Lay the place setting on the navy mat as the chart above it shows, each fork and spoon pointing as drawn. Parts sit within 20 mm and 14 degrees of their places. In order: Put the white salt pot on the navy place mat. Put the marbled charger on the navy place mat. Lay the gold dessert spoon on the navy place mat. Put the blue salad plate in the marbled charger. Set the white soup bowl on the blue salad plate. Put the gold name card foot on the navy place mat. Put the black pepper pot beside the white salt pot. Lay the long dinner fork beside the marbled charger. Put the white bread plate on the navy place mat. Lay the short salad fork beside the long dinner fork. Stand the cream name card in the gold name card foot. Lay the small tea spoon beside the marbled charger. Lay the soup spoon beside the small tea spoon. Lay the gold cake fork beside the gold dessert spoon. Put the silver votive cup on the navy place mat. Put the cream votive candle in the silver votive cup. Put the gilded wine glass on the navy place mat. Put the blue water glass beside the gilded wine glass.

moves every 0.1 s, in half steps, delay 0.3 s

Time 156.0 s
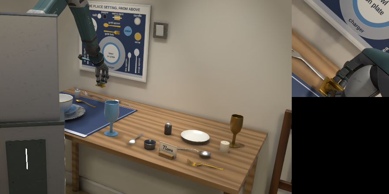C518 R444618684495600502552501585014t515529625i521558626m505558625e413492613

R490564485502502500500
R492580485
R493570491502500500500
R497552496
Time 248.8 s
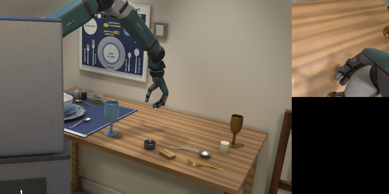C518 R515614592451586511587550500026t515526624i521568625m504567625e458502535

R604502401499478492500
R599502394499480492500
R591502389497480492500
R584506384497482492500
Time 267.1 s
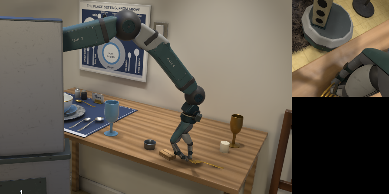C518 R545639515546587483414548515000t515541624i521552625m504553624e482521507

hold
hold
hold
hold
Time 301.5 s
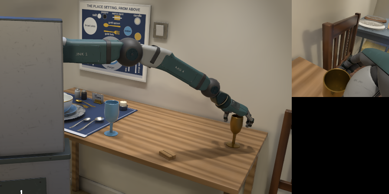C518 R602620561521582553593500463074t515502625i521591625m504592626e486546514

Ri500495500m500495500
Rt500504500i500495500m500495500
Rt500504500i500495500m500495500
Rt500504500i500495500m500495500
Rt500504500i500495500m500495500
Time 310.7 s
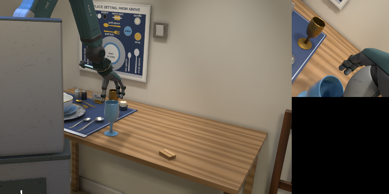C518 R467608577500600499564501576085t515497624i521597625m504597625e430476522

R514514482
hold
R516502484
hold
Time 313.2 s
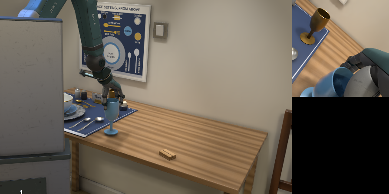C518 R468611577500600499565501576055t515510625i521581626m504580625e431477523

R515374494500496502500
R514374500
R513376508502494502500
R512376516502492500500
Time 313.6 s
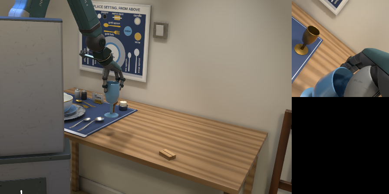C518 R467591578500600499564501577055t515510624i521580626m504580626e421469511

R508380529502490502500
R505388541502488502500
R502402559502486502500
R498416574502482502500
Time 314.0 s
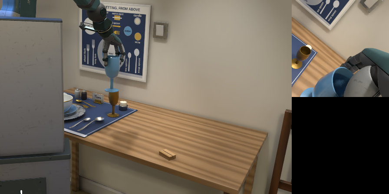C518 R466564584500600499561501579055t515510624i521580626m504580626e408466495

R494442594500480502500
R490468606502480502500
R487496611502482502500
R486522609502484502500
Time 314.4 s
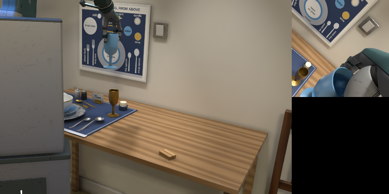C518 R463543601500600498552501586055t515510624i521580626m504580626e407466496

R488552603504486501500t500517498
R490578591504488501500
R492598574502490500500
R497612556502492500500
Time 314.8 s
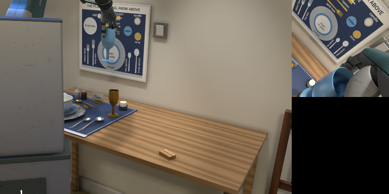C518 R457544626500600497541502591055t515510624i521580626m504580626e414469513

R501620540504494501500
R504626529504496501500
R506630517
R507632511502498502500
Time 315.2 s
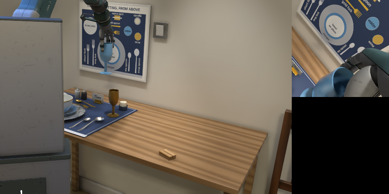C518 R453568644500600498534502594055t515510624i521580626m504580626e420480535

R510630503
R510622497502498500500
R511596493
R511564493
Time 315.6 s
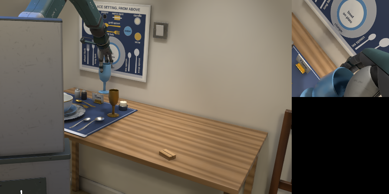C518 R452596649500600498533502594055t515510624i521580626m504580626e424491548

R511532491
R511510491
hold
hold
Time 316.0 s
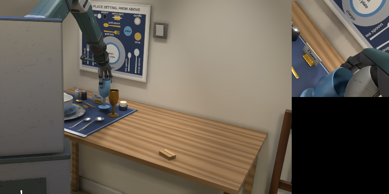C518 R452611649500600499532501595055t515510624i521580626m504580626e426498554

R510508499
R508516503
R508520501
R509516495
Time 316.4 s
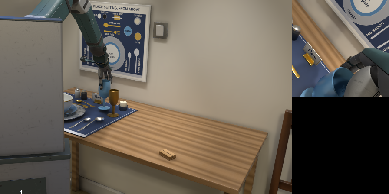C518 R452612649500600499532501595055t515510624i521580626m504580626e426500555

R511508493
R511502493
hold
hold
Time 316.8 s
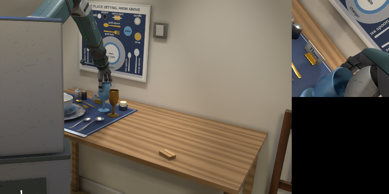C518 R452616650500600499532501595055t515510624i521580626m504580626e426502557

Rt500509499i500495499m501497499
Rt501500500i500500501m500499500
Rt500498500i500502500m500502500
Rt500496500i500504500m500505500
Rt500491500i500512499m500513500
Rt500491500
Rt500496500
Ri500502500m500502500
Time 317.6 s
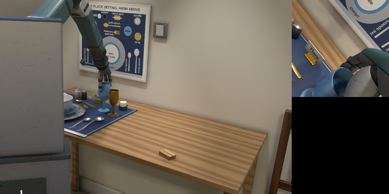C518 R452616650500600499532501595061t515506624i521583626m504582625e426502557

Rt500502500
hold
R511494493
R511482493
R511464493
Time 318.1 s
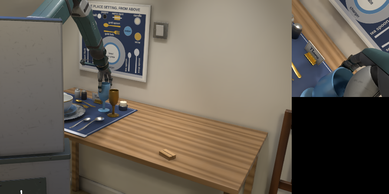C518 R452616650500600499532501595078t515500624i521593625m504593626e426502557

R511442493
R507424479
R498410453
R490420426
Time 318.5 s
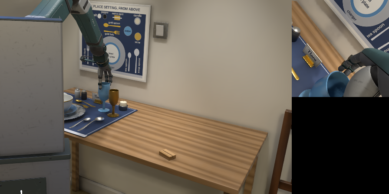C518 R452608650500600499532501595078t515500624i521593625m504593626e425498554

R479446396
R477470382
R477480382
R483488399
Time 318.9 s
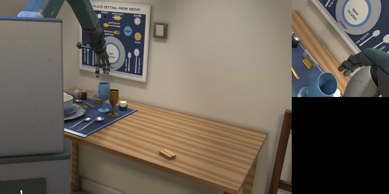C518 R448593639500600500532500595078t515500624i521593625m504593626e422486544

R492496426
R502502456
R509504479
hold
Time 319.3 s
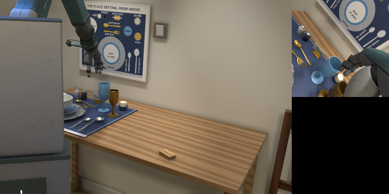C518 R441588618501600500532500595078t515500624i521593625m504593626e416474527

R513500494500500502500
hold
hold
hold
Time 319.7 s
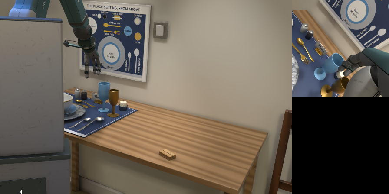C518 R440589614500600499533501595078t515500624i521593625m504593626e415473523

hold
R515502494
hold
hold
R515500492
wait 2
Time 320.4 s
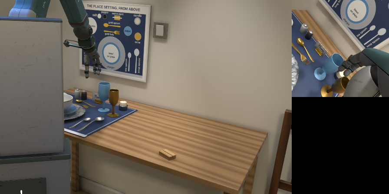C518 R440589615500600499533501594078t515500624i521593625m504593626e415473524

hold
hold
hold
hold
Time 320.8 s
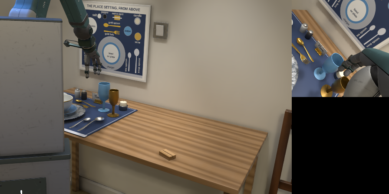C518 R440589615500600499533501594078t515500624i521593625m504593626e415473524

hold
hold
hold
hold
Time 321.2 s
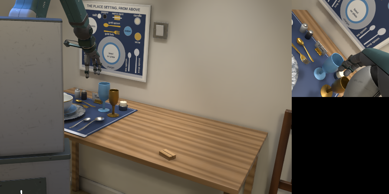C518 R440589615500600499533501594078t515500624i521593625m504593626e415473524

done
